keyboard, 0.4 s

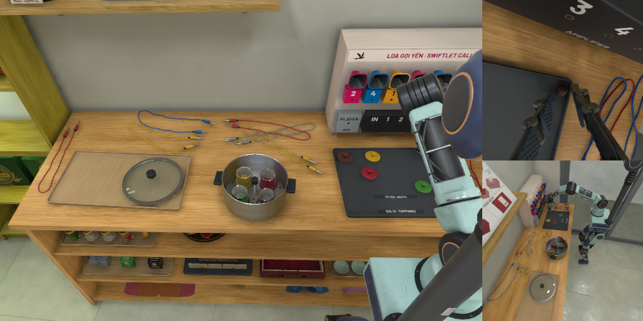R 676 962 947, 32 93 18, 81 -37 46, 30. Base. Camera 1006, -2 73 68, 100 3 0

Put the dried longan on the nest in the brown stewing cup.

> f4 w1
